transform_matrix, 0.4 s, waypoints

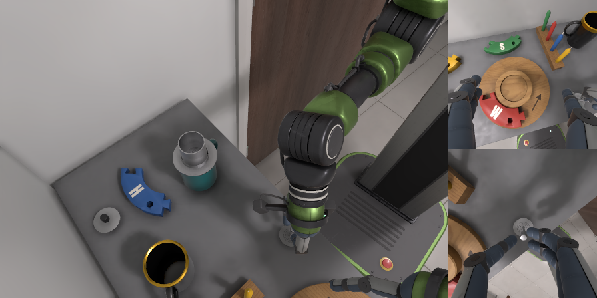R 494 -153 62, 0 0 -100, -72 -70 0, 16, tips 0 -17 145, 12 16 146, -12 16 146. L 580 22 157, 52 -21 -83, -43 -90 -4, 126, tips 0 75 145, 12 -74 147, -12 -74 147. Camera 704 -110 690, -34 -37 -86, -69 73 -4
right matrix: 0.698 -0.717 -0.001 0.494 -0.717 -0.698 -0.001 -0.153 0.000 0.002 -1.000 0.062; gripper: 0.016; thumb: 0.000 -0.017 0.145; index: 0.012 0.016 0.146; middle: -0.012 0.016 0.146
left matrix: 0.738 -0.425 0.523 0.580 -0.373 -0.904 -0.209 0.022 0.562 -0.041 -0.826 0.157; gripper: 0.126; thumb: 0.000 0.075 0.145; index: 0.012 -0.074 0.147; middle: -0.012 -0.074 0.147

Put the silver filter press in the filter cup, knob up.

right matrix: 0.698 -0.716 0.001 0.494 -0.716 -0.698 -0.002 -0.154 0.002 0.001 -1.000 0.056; gripper: 0.012; thumb: 0.000 -0.013 0.145; index: 0.012 0.013 0.146; middle: -0.012 0.013 0.146
